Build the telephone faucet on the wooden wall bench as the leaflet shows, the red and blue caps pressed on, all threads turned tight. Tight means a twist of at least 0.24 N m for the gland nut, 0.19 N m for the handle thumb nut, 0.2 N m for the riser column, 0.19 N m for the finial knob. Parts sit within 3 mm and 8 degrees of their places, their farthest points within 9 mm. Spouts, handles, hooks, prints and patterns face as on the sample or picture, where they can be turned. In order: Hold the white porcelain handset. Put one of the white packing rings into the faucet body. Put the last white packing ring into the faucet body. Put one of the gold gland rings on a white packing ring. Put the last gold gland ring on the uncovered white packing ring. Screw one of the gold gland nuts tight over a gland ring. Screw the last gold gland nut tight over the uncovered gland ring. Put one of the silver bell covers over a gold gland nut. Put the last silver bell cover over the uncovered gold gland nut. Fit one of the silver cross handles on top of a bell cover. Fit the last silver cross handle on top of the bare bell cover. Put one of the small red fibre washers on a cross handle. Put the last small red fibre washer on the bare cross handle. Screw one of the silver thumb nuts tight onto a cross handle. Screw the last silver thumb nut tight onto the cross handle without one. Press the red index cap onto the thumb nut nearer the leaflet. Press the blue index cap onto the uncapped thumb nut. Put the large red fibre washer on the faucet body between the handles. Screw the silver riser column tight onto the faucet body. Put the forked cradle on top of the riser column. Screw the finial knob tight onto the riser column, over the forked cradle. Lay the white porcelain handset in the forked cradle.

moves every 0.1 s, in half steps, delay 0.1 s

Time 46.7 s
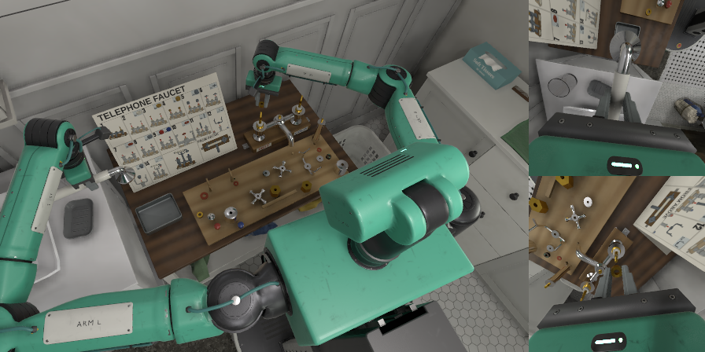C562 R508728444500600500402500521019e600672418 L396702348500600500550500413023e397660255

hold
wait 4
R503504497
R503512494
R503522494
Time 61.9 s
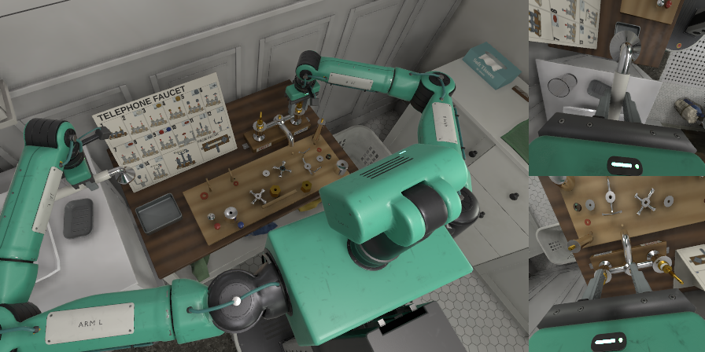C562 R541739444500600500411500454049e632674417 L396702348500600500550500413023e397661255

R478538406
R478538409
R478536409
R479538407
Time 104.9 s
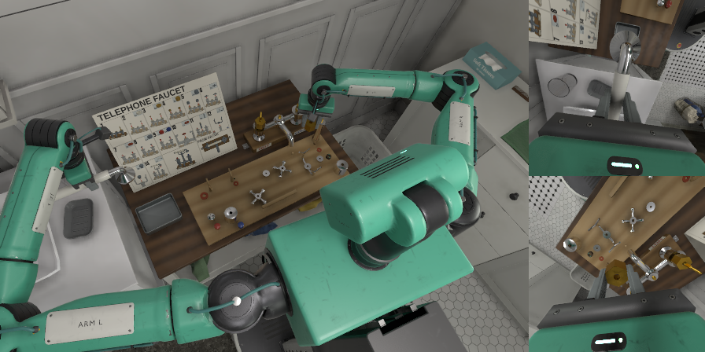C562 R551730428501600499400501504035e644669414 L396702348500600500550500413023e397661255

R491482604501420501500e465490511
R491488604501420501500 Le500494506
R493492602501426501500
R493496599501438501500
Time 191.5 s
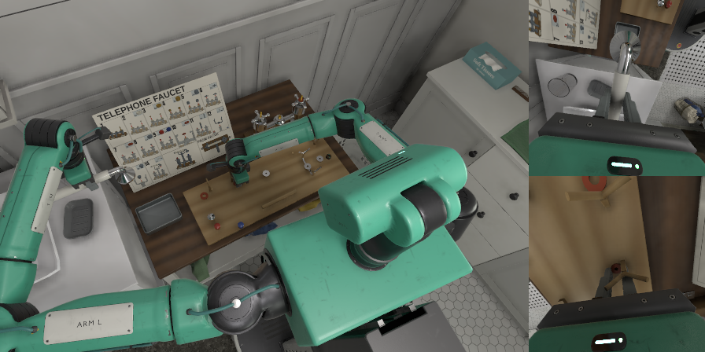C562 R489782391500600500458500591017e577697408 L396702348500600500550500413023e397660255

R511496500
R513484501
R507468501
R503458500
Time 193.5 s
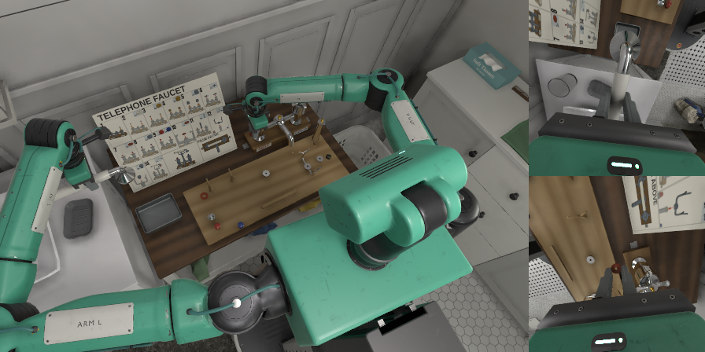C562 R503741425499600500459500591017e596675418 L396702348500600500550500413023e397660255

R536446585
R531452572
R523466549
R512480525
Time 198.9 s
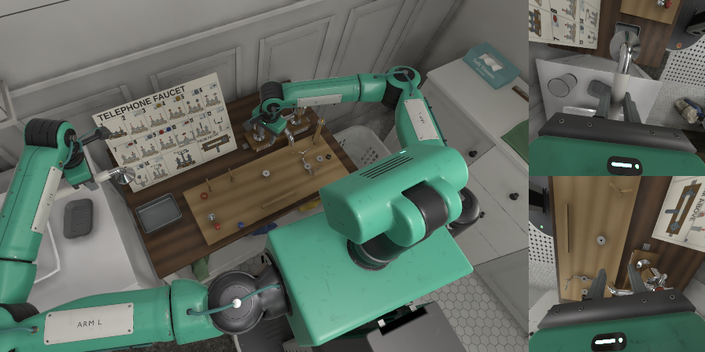C562 R514744415500600500419500558040e607675419 L396702348500600500550500413023e397660255

R509592449500458500500
R510584454500466500500
R509566467499480501500
R505542483499494501500
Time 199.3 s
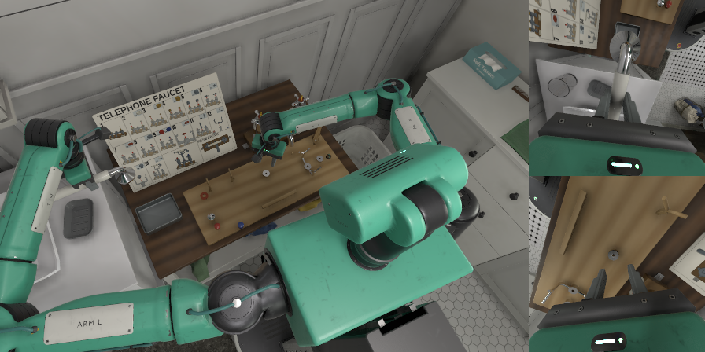C562 R516765404500600500404500529040e605685417 L396702348500600500550500413023e397660255

R504520493
hold
hold
hold
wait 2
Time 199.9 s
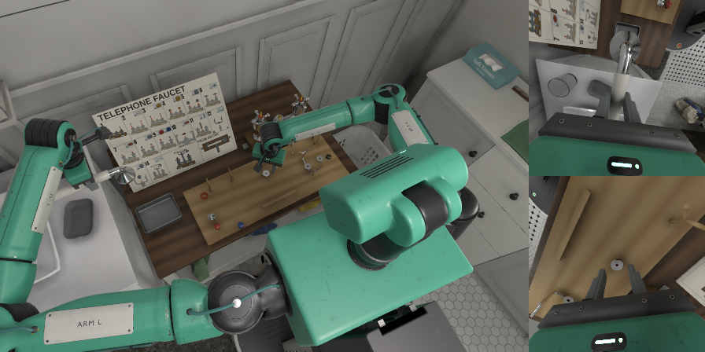C562 R516771401500600500404500526040e605689416 L396702348500600500550500413023e397660255

R501496499
hold
hold
R503498500
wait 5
R503504500
R503512500
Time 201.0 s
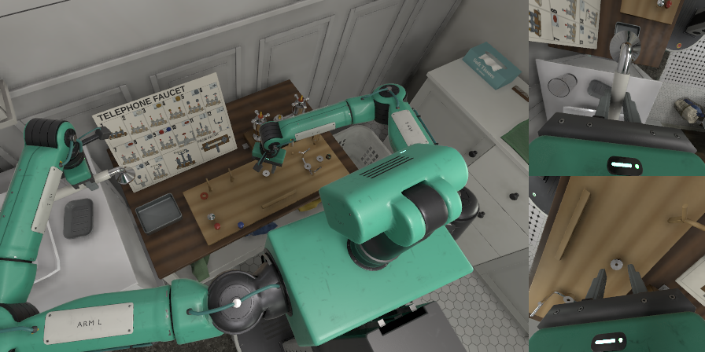C562 R516771402500600500404500526040e605688416 L396702348500600500550500413023e397660255

R504524498
R504534498
R503536497
R501530499
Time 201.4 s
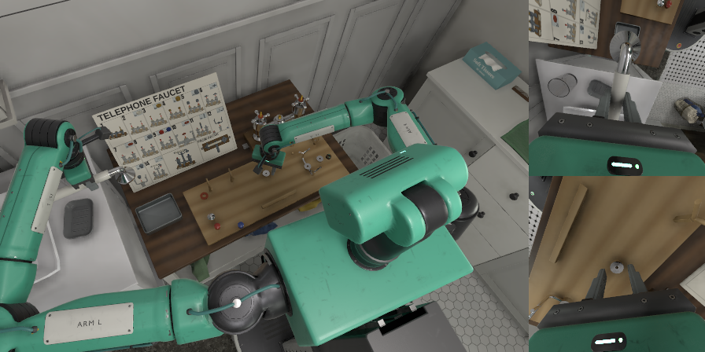C562 R516776402500600500404500526040e605691416 L396702348500600500550500413023e397660255

R503520500
R504512498
hold
hold
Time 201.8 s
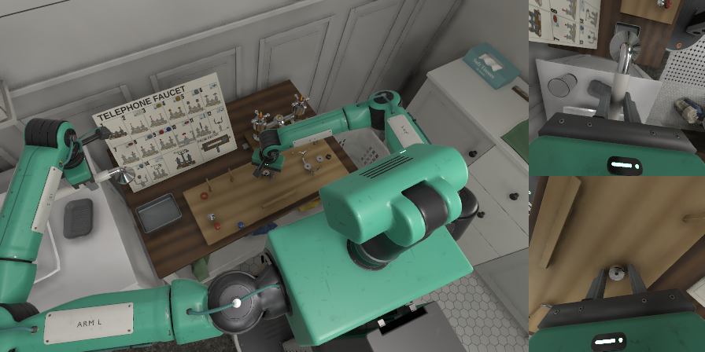C562 R516782401500600500404500526040e604694415 L396702348500600500550500413023e397660255

hold
R503498500501500499460
hold
hold
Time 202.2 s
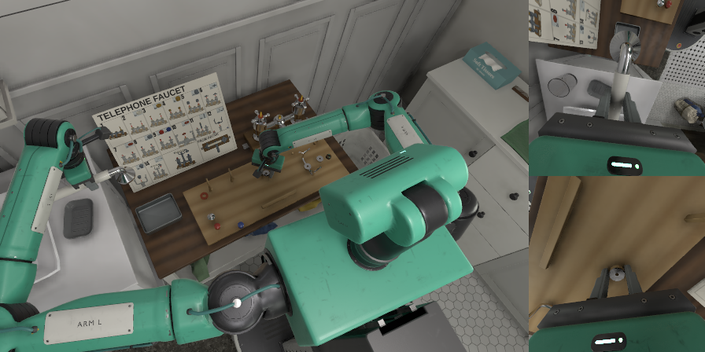C562 R516781402501600500404501526026e604694415 L396702348500600500550500413023e397660255

hold
R501492499
R501482499
R503460503e500472508
R502436507500498500500
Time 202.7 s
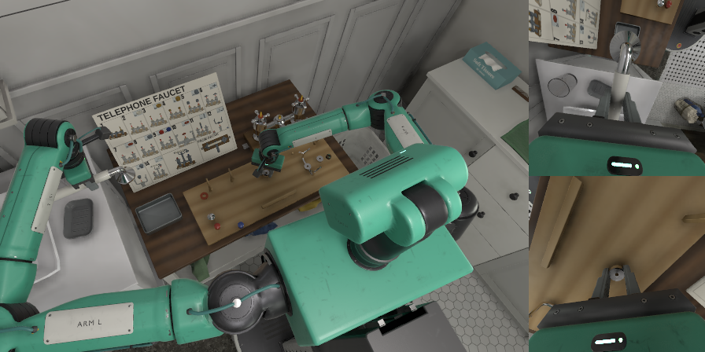C562 R516780402501600500404500526025e604693415 L396702348500600500550500413023e397660255

R498418517500484500500
R495408528500460500500
R493408540499440501500
R491416551499430501500
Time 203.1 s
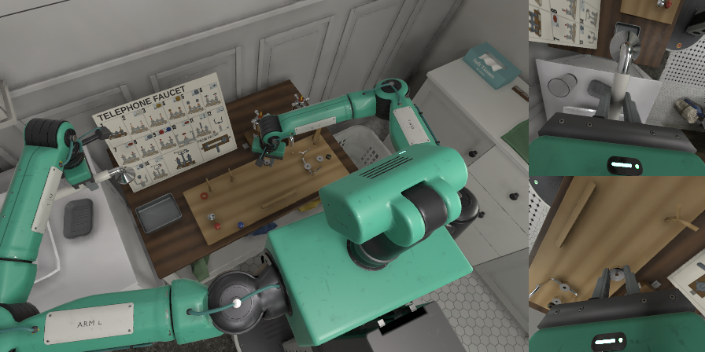C562 R515763406500600500401500511025e605682418 L396702348500600500550500413023e397660255

R488422563500426500500
R487432573500426500500
R486436577501426501500
R483438580501424501500
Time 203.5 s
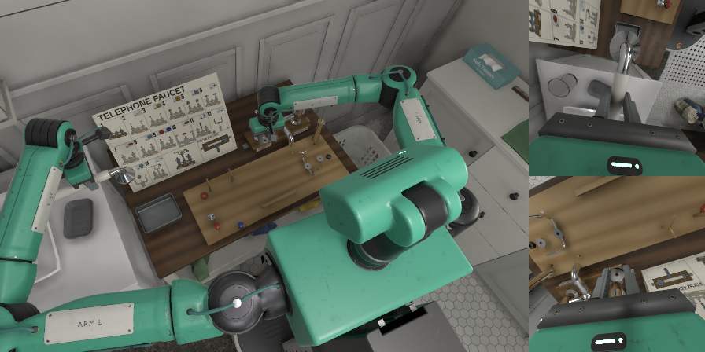C562 R512744422500600500413500452025e604670419 L396702348500600500550500413023e397660255

R485442578500428500500
R486444574500436500500
R488454563501452501500
R493468543501476501500
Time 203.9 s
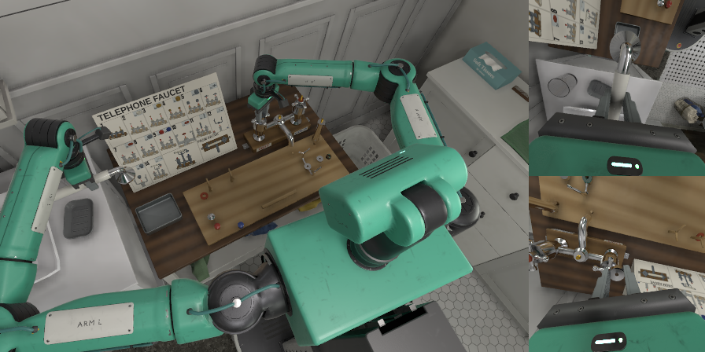C562 R508733437500600499444500417025e600666419 L396702348500600500550500413023e397660255

R500482524503492500500
hold
R503496500
hold
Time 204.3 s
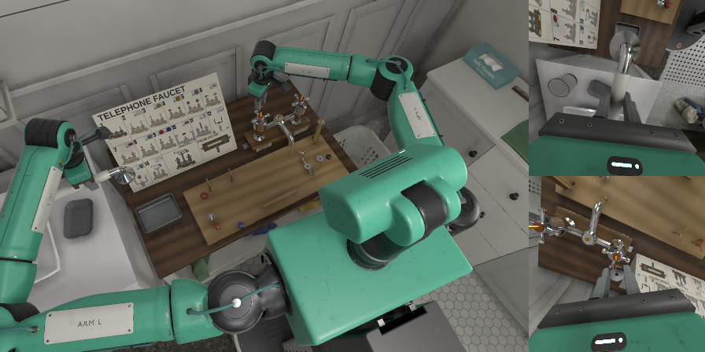C562 R507729444500600500454501411025e598665418 L396702348500600500550500413023e397660255

hold
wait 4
R506502497
R507508495499500501500
R510518495
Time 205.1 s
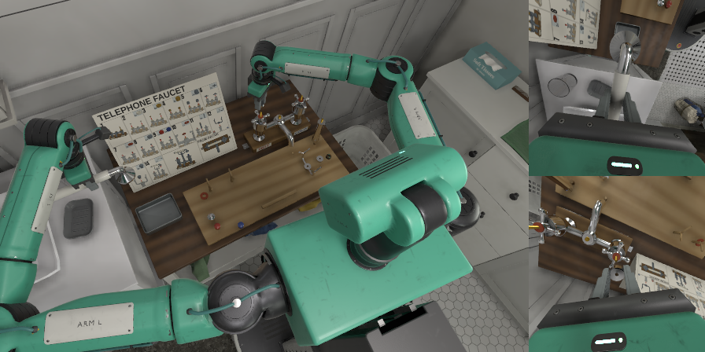C562 R507729444500600501453501412025e598665418 L396702348500600500550500413023e397660255

R510526495
R508528497
R506526497
R504520498
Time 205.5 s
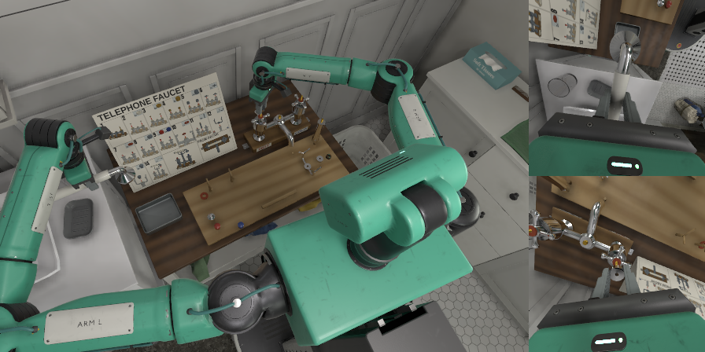C562 R508734443500600500453500412025e599668419 L396702348500600500550500413023e397660255

R504512498
R503504497
hold
hold
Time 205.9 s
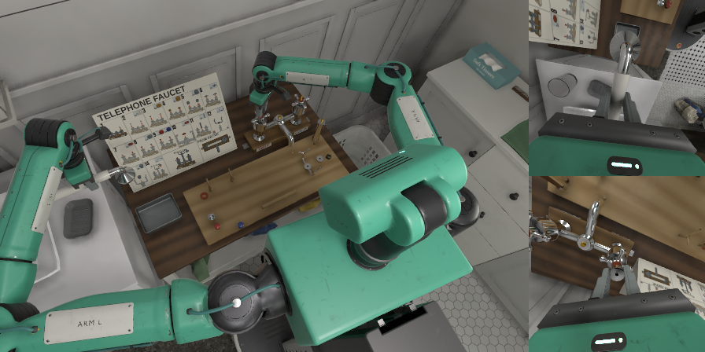C562 R508738443500600500453500412025e599669418 L396702348500600500550500413023e397660255

R503502500
R503508500
R503514497
R503516497
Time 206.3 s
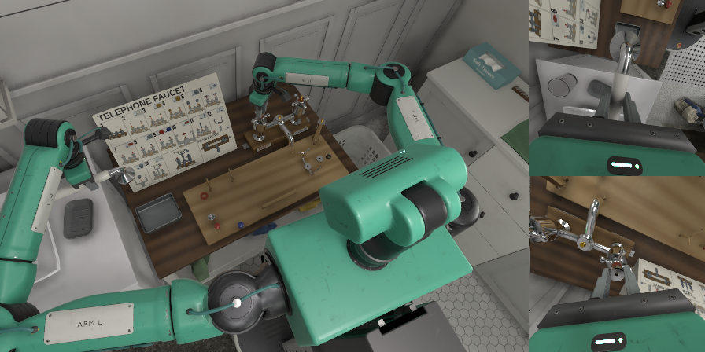C562 R508739443500600500453500411025e599670418 L396702348500600500550500413023e397660255

R504514498
R504510498
hold
hold
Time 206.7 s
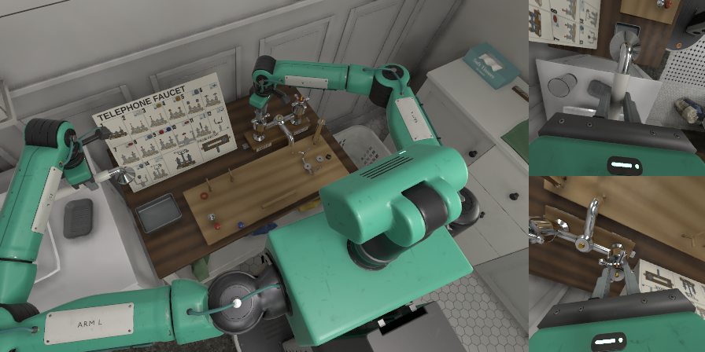C562 R508742443500600501453500412025e599671418 L396701348500600500550501413023e397660255

hold
R501504499497550500500
R503504497497598500500
R503504497497614500500
R503504497499618499500e493500499
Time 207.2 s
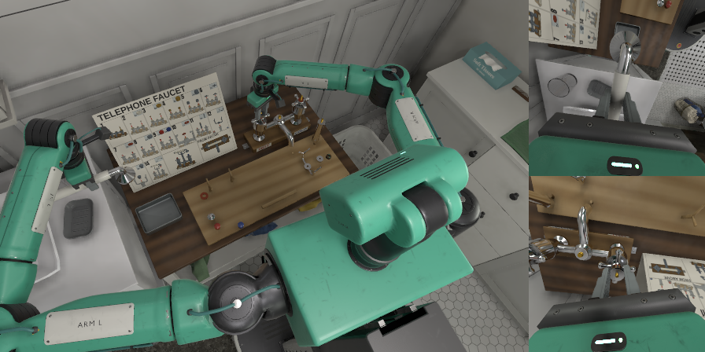C562 R508742443500600500425500434025e598672418 L396701348500600500550501413023e397660255

R503504497499618499500
R503504497497616500500
R503504497497616500500
R503504497499616499500
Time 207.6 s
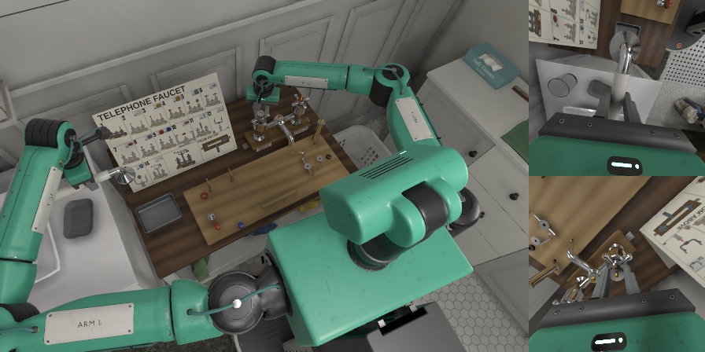C562 R508742443500600501401500516025e598671418 L396702348500600500550500413023e397660255

R503504497497616500500
R503504497497618500500
R504504498497618500500e496500499
R504504498497616500500
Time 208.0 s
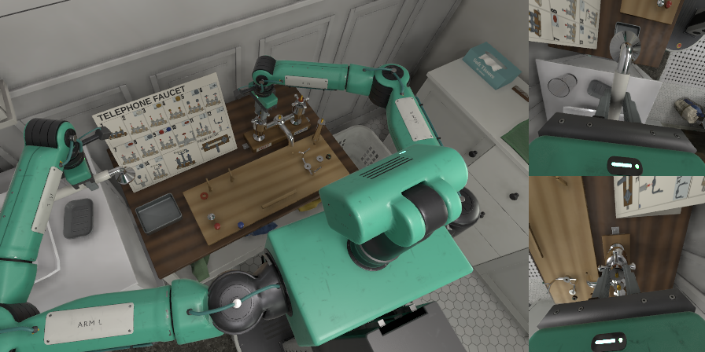C562 R508742443500600501450499587025e598671418 L396702348500600500550500413023e397660255

R504504498497616500500
R504502498497618500500
R504502496497618500500
R504502496497618500500
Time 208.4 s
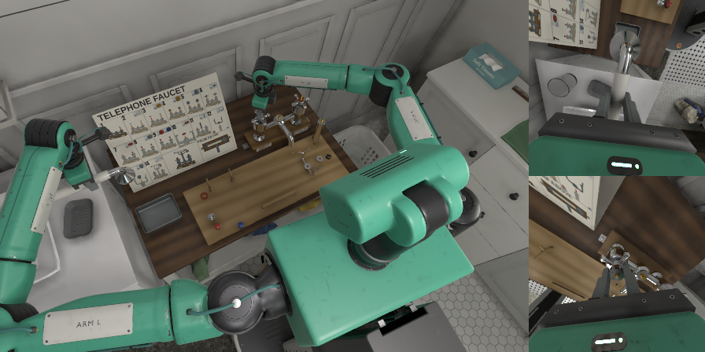C562 R508742443500600501546499589025e598671418 L396702348500600500550500413023e397659255

R504502496497616500500
R504502496497616500500e496502499
R504502496497616500500
R504502496497616500500
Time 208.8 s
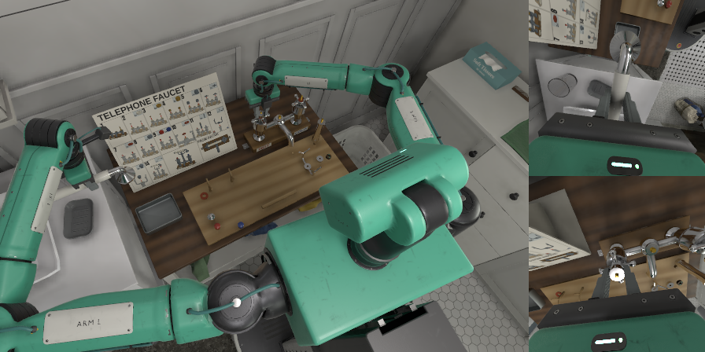C562 R508742443500600501598500520025e598670418 L396702348500600500550500413023e397660255

R504502496497616500500
R504502496497616500500
R504502496497618500500e496500499
R504502496497618500500
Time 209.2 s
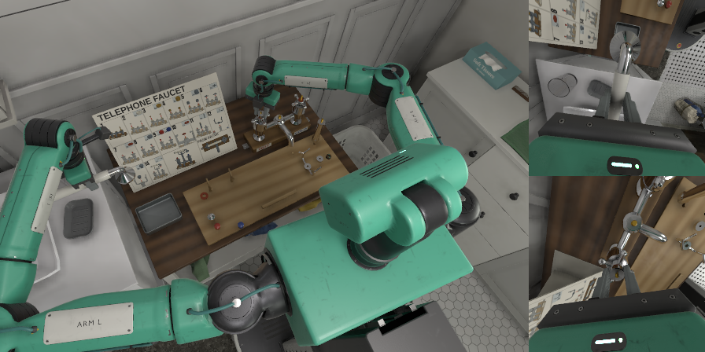C562 R508742443500600501585500447025e598671418 L396701348500600500550500413023e397660255

R504502496497616500500
R504500496497608500500
R503500497499568501500
R503500497499524501500
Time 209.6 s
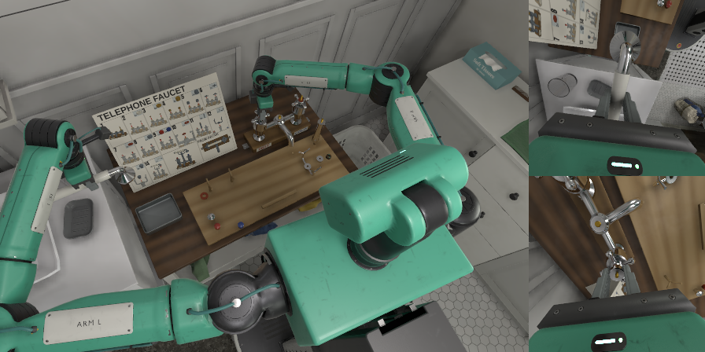C562 R508742443500600501514500401025e598670418 L396702348500600500550500413023e397660255

hold
hold
R503502497499500501513
hold
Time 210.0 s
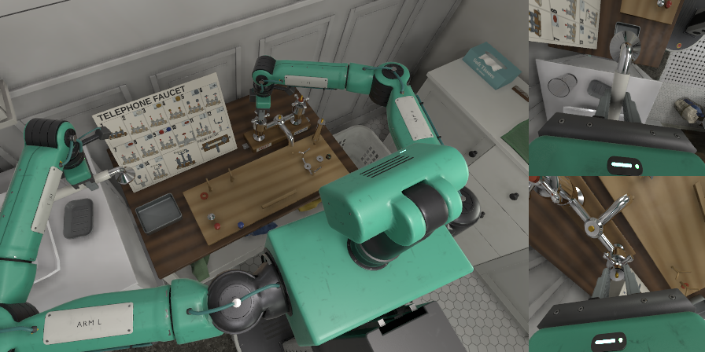C562 R508742443500600500504500400025e598670418 L396702348500600500550500413023e397660255

hold
hold
R503496497499476501500
R503496497500430500500
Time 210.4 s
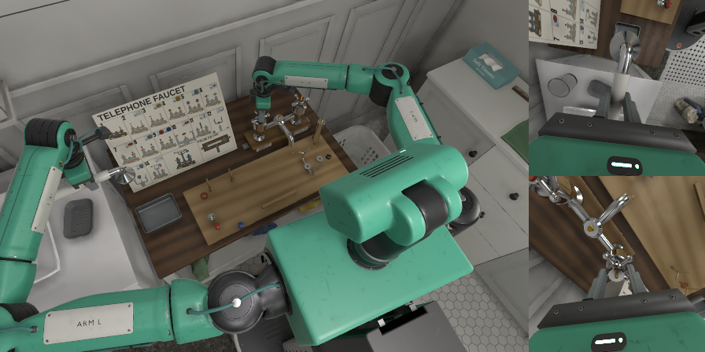C562 R508743443500600500506500400038e598670418 L396702348500600500550500413023e397660255

R503498500501398501500
R503498500500390503500
R504498498500388503500
R503498497501388501500
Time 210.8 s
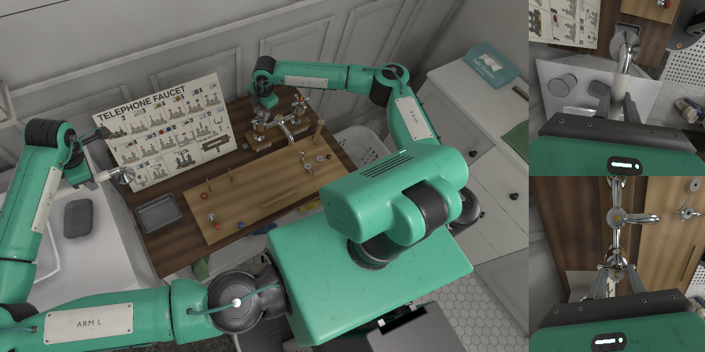C562 R508742443500600499573500432038e598671418 L396702348500600500550500413023e397660255

R503498497501390501500
R501498499500388500500
R503498500500388500500
R504498498500388503500
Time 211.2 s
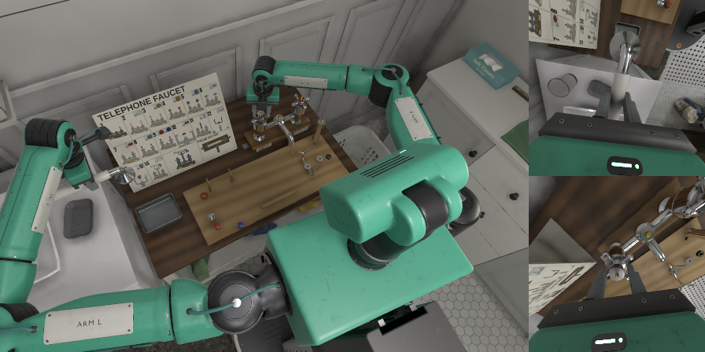C562 R508742443500600500599500511038e598671418 L396701348500600500550500413023e397660255

R504498498500390503500
R504498498501388501500
R503498500501388501500e496496499
R503498500500390503500
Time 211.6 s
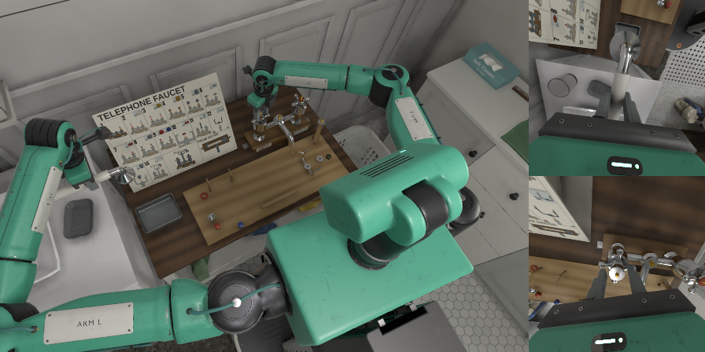C562 R508742443500600500557500582038e598672418 L396702348500600500550500413023e397660255

R503496497499390501500
R503496497500388500500
R501498499501388501500
R503498500500388503500
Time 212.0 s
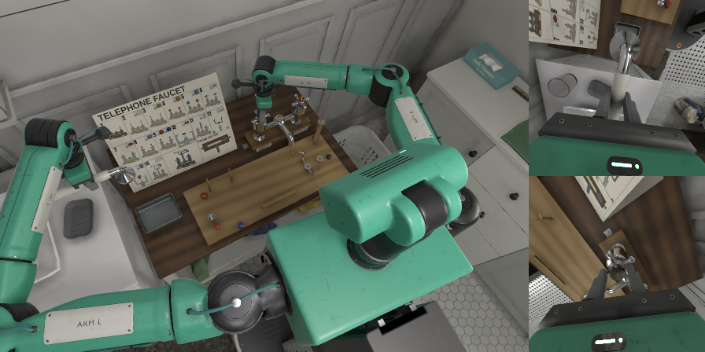C562 R508742443500600500475500597038e598671418 L396702348500600500550500413023e397660255

R504498498500390503500
R504498498501390501500
R504498498500388500500
R503498497500388500500
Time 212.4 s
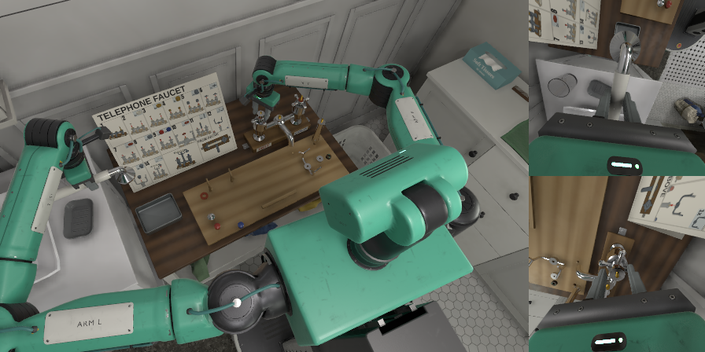C562 R508742443500600500411500545038e599671418 L396701348500600500550500413023e397660255

R501498499499414501500
R503498500499460501500
hold
hold
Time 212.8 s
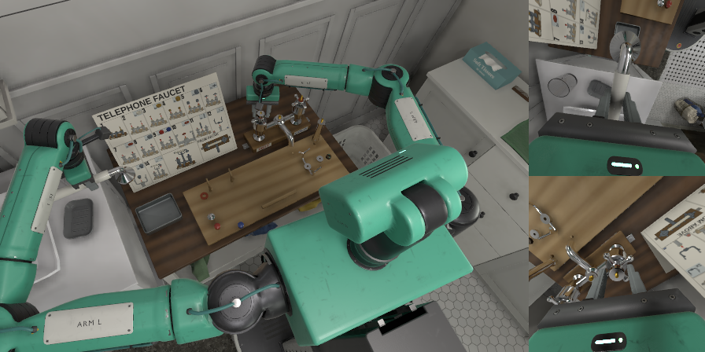C562 R508742443500600499400500496038e598672418 L396702348500600500550500413023e397660255

hold
R503498497501500501462
hold
hold
hold
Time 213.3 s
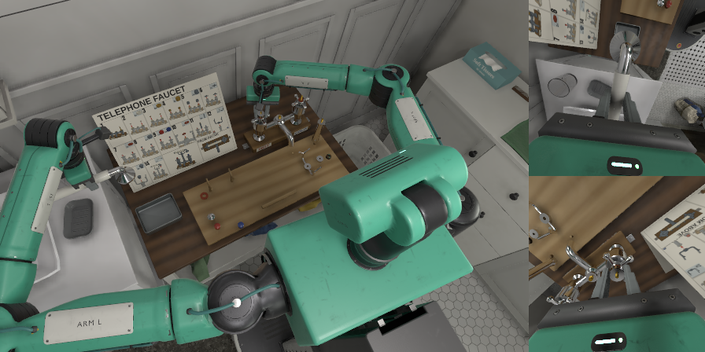C562 R508742443499600500400499496025e599672418 L396702348500600500550500413023e397660255

R503498500501526499500
R503498500501572499500e493494499
R503498500501602499500
R506498500501610499500
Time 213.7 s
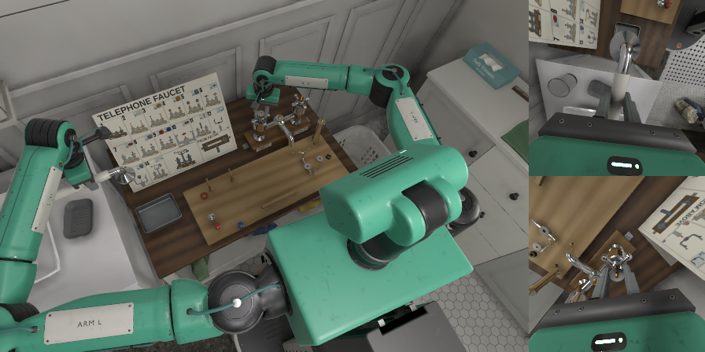C562 R508742443499600500402499522025e599671418 L396702348500600500550500413023e397660255

R506498500500612497500
R506498500500614497500
R506498500500612497500
R507498498500610497500
